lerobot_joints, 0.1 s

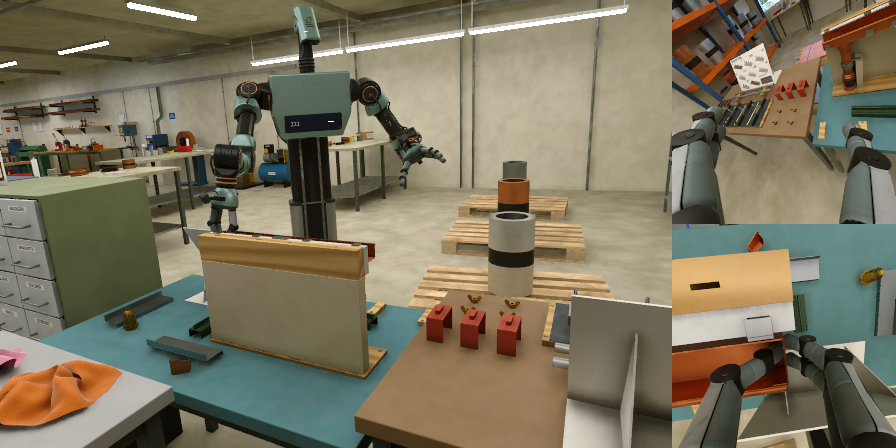R joints 41 10 60 -2 -97 127, 631 -365 293, 6 -18 -98, -69 -72 9, 0, tips 0 -7 144, 12 6 146, -12 7 145. L joints -15 36 130 16 -42 76, 536 287 426, 91 -14 -39, -34 -78 -52, 126, tips 0 75 145, 12 -74 147, -12 -74 147. Torso joints 878. Base. Camera 1943 -264 614, -96 17 -23, 19 98 -6
{"right_j1.pos": 41.3, "right_j2.pos": 9.8, "right_j3.pos": 60.1, "right_j4.pos": -2.3, "right_j5.pos": -97.1, "right_j6.pos": 126.8, "right_grip.pos": 0, "right_thumb_x.pos": 0.0, "right_thumb_y.pos": -7.1, "right_thumb_z.pos": 143.7, "right_index_x.pos": 11.5, "right_index_y.pos": 5.6, "right_index_z.pos": 145.7, "right_middle_x.pos": -11.5, "right_middle_y.pos": 6.9, "right_middle_z.pos": 145.1, "left_j1.pos": -15.5, "left_j2.pos": 35.6, "left_j3.pos": 129.9, "left_j4.pos": 16.5, "left_j5.pos": -42.4, "left_j6.pos": 76.2, "left_grip.pos": 100, "left_thumb_x.pos": 0.0, "left_thumb_y.pos": 75.1, "left_thumb_z.pos": 145.5, "left_index_x.pos": 11.5, "left_index_y.pos": -74.1, "left_index_z.pos": 146.5, "left_middle_x.pos": -11.5, "left_middle_y.pos": -74.1, "left_middle_z.pos": 146.5, "t1.pos": 877.7, "forward.pos": 0.0, "left.pos": 0.0, "turn_left.pos": 0.0}

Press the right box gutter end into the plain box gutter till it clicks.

{"right_j1.pos": 41.4, "right_j2.pos": 9.9, "right_j3.pos": 60.3, "right_j4.pos": -2.3, "right_j5.pos": -97.3, "right_j6.pos": 126.8, "right_grip.pos": 0, "right_thumb_x.pos": 0.0, "right_thumb_y.pos": 5.4, "right_thumb_z.pos": 137.4, "right_index_x.pos": 11.5, "right_index_y.pos": -6.3, "right_index_z.pos": 139.8, "right_middle_x.pos": -11.5, "right_middle_y.pos": -3.1, "right_middle_z.pos": 140.8, "left_j1.pos": -15.5, "left_j2.pos": 35.6, "left_j3.pos": 129.8, "left_j4.pos": 16.4, "left_j5.pos": -42.4, "left_j6.pos": 76.2, "left_grip.pos": 100, "left_thumb_x.pos": 0.0, "left_thumb_y.pos": 75.2, "left_thumb_z.pos": 145.4, "left_index_x.pos": 11.5, "left_index_y.pos": -74.1, "left_index_z.pos": 146.5, "left_middle_x.pos": -11.5, "left_middle_y.pos": -74.1, "left_middle_z.pos": 146.5, "t1.pos": 877.7, "forward.pos": 0.1, "left.pos": -0.1, "turn_left.pos": 0.0}
